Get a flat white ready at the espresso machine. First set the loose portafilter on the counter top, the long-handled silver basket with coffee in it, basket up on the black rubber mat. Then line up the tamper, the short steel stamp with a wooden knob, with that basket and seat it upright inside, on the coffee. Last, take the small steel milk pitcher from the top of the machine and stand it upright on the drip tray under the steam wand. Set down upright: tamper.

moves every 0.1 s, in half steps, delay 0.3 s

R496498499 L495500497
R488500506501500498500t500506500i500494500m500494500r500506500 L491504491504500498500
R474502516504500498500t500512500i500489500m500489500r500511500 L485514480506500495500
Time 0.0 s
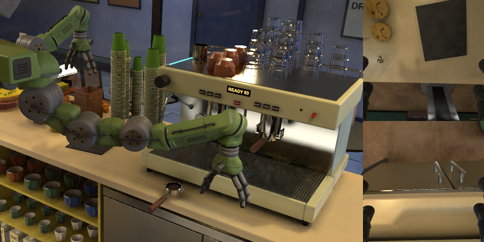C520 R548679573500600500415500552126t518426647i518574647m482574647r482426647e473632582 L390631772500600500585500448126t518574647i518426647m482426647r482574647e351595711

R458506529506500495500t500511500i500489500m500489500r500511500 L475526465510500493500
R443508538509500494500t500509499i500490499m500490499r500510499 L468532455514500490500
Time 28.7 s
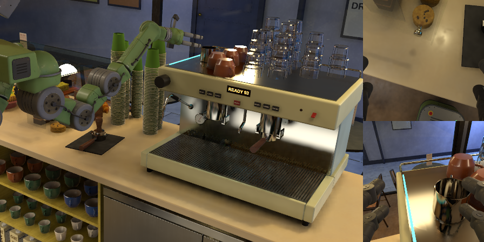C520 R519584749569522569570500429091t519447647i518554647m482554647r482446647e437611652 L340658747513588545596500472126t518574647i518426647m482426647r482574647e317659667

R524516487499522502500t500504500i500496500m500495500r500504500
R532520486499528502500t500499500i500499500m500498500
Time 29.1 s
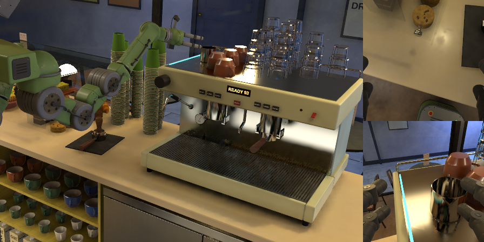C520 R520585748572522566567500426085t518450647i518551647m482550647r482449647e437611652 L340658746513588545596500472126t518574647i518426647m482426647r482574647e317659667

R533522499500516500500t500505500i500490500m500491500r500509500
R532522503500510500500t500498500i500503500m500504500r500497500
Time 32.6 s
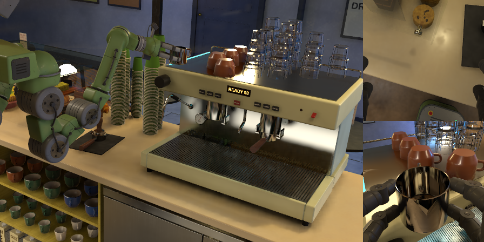C520 R500588690584527548549500413058t518463646i518537647m482535646r482462647e422636627 L340658746513588545596500472126t518574647i518426647m482426647r482574647e317658667

R467584440
R479602463
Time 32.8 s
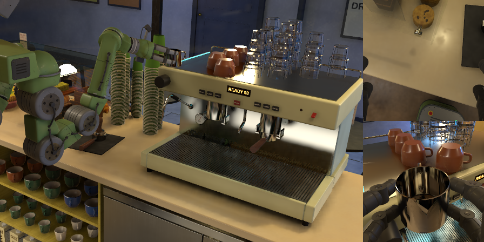C520 R495589680584528547549500413058t518463646i518537647m482535646r482462647e421641624 L340658747513588545596500472126t518574647i518426647m482426647r482574647e317658667

R490612483500500500500
R496616495
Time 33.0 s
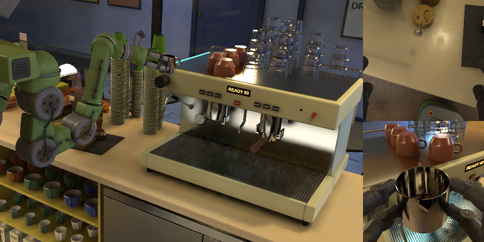C520 R490595671584528547549500413058t518463646i518537647m482535646r482462647e418648619 L340658747513588545596500472126t518574647i518426647m482426647r482574647e317658667

R497616498
R497616498500500500500
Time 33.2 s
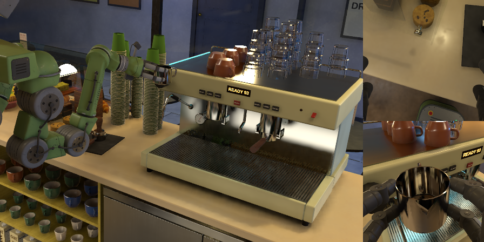C520 R487605667584528547549500413058t518463646i518537647m482535646r482462647e413657613 L340658746513588545596500472126t518574647i518426647m482426647r482574647e317658667

R496614495
R496614495500502497500
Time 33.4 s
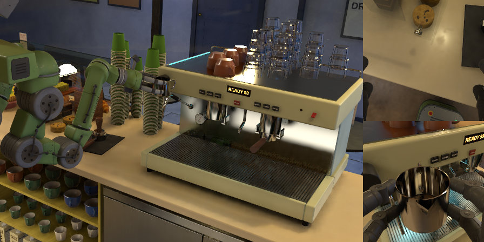C520 R487617667584527547549500413058t518463646i518537647m482535646r482462647e408666608 L340658746513588545596500472126t518574647i518426647m482426647r482574647e317658667

R496614495
R497614498501500498500
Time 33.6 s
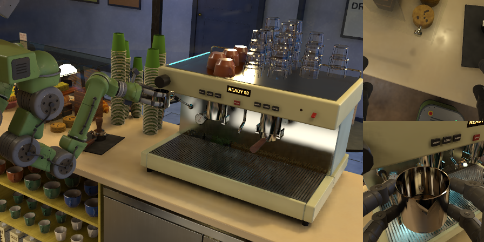C520 R487630667584528548549500413058t518463646i518537647m482535646r482462647e403673602 L340658747513588545596500472126t518574647i518426647m482426647r482574647e317658667

R498612499
R499614502501500498500
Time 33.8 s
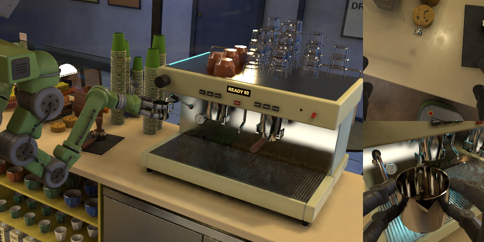C520 R487642666584527547549500413058t518463646i518537647m482535646r482462647e398679596 L340658746513588545596500472126t518574647i518426647m482426647r482574647e317658667

R499608509m500475494
R506592536501500498500
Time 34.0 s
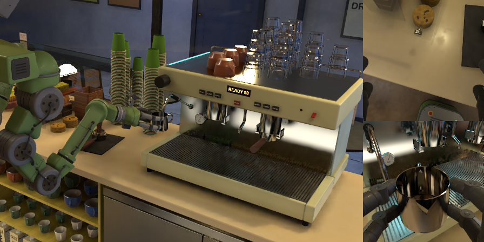C520 R486654666584526547549499413058t518463646i518537647m482535646r482462647e393683590 L340658746513588545596500472126t518574647i518426647m482426647r482574647e317658667

R513570565
R518540582
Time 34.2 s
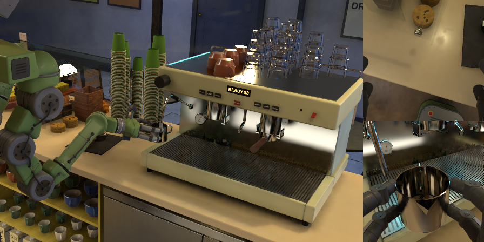C520 R487666667584526547549500413058t518463646i518537647m482535646r482462647e389685585 L340658747513588545596500472126t518574647i518426647m482426647r482574647e317659667

R518516582
R517502563
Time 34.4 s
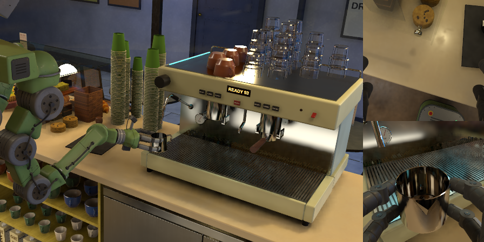C520 R487674668584526547549500413058t518463646i518537647m482535646r482462647e388687584 L340658747513588545596500472126t518574647i518426647m482426647r482574647e317659667

R510500541
R502498518
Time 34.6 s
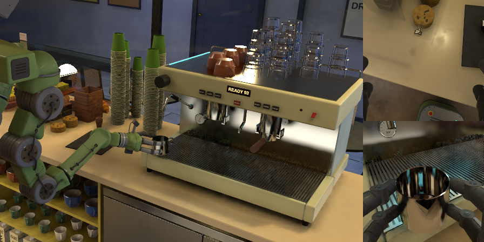C520 R488681676585525547549500413058t518463646i518537647m482535646r482462647e392688589 L340658746513588545596500472126t518574647i518426647m482426647r482574647e317659667

hold
hold
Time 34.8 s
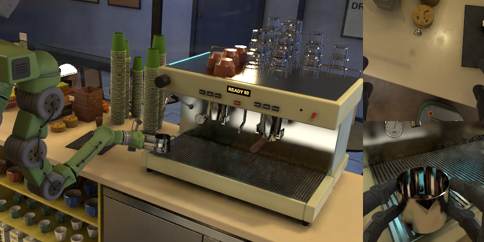C520 R491682685585525547549500413058t518463646i518537647m482535646r482462647e397689595 L340658747513588545596500472126t518574647i518426647m482426647r482574647e317659667

hold
hold
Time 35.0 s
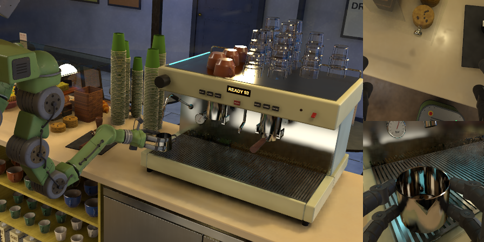C520 R492682688585525547549499413058t518463646i518537647m482535646r482462647e398689597 L340658747513588545596500472126t518574647i518426647m482426647r482574647e317659667

hold
R501498498
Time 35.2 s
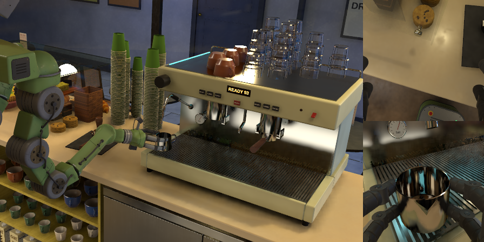C520 R491682688585525547549500413058t518463646i518537647m482535646r482462647e398689597 L340658746513588545596500472126t518574647i518426647m482426647r482574647e317659667

R501498498
hold
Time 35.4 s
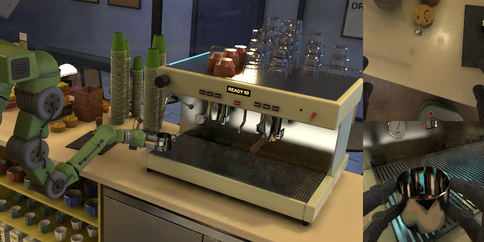C520 R491682688585525547549500413058t518463646i518537647m482535646r482462647e398689597 L340658746513588545596500472126t518574647i518426647m482426647r482574647e317659667

hold
R498508499501498498500
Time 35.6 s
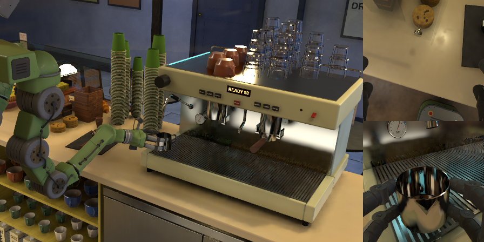C520 R492682689585525547549500413058t518463646i518537647m482535646r482462647e398689597 L340658747513588545596500472126t518574647i518426647m482426647r482574647e317659667

R500518497
R500522497
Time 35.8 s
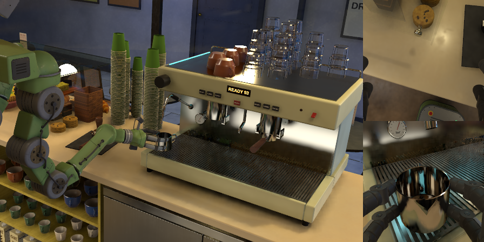C520 R492682689585525547549500413058t518463646i518537647m482535646r482462647e398689597 L340658747513588545596500472126t518574647i518426647m482426647r482574647e317659667

R500518497
R500512497
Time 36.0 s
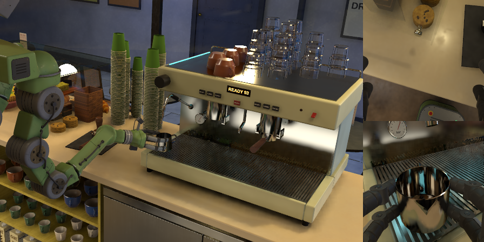C520 R492683689584524548549500413058t518463646i518537647m482535646r482462647e398689597 L340658746513588545596500472126t518574647i518426647m482426647r482574647e317659667

R500504497501500498500
hold
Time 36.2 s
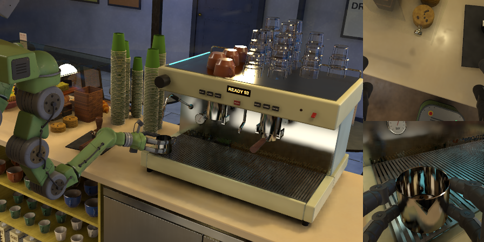C520 R492685689584524548549500413058t518463646i518537647m482535646r482462647e397689596 L340658747513588545596500472126t518574647i518426647m482426647r482574647e317659667

hold
Rt500513498i500479496m500481497r500521496
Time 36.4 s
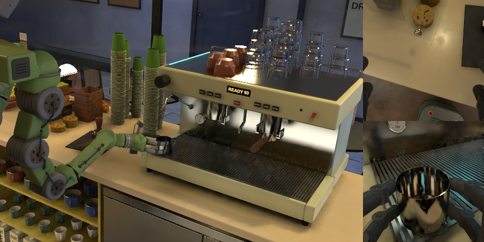C520 R492686688584524548550500413058t518463646i518537647m482535646r482462647e397689596 L340658747513588545596500472126t518574647i518426647m482426647r482574647e317659667

Rt500504499i500493499m500493499r500507499
Rt500499500i500501500m500501500r500499500
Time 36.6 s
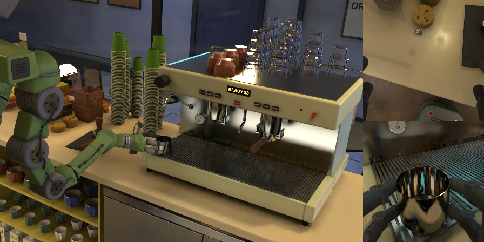C520 R492686688584523548550500413058t518463646i518537647m482535646r482462647e397689596 L340658746513588545596500472126t518574647i518426647m482426647r482574647e317659667

Rt500499500i500501500m500501500r500499500
Rt500499500i500501500m500502500r500499500
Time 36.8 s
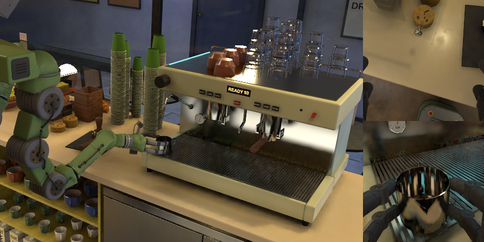C520 R492686688584523548550500413058t519463646i518537647m482535646r482462647e397689596 L340658746513588545596500472126t518574647i518426647m482426647r482574647e317659667

Rt500498500i500502500m500502500r500498500
Rt500494500i500505500m500507500r500495500
